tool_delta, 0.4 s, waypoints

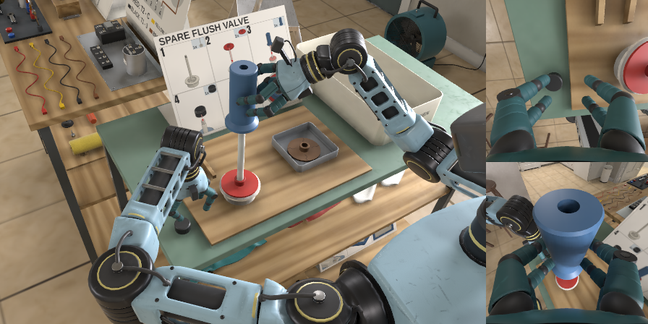R 26 561 744, -84 54 4, 4 -1 100, 47, tips 19 -31 130, 19 33 131, -19 27 130, -19 -27 130. L -100 808 653, 1 99 12, 89 -6 44, 48, tips 19 32 131, 19 -32 131, -19 -32 131, -19 32 131. Base. Camera 1676, 2 71 70, 100 -3 0

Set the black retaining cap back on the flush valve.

R500501499500501500485t500527490i498457480m498465486r498534486 L495474502507488488501t500500500i500500500m500500500r500500500 B500500500
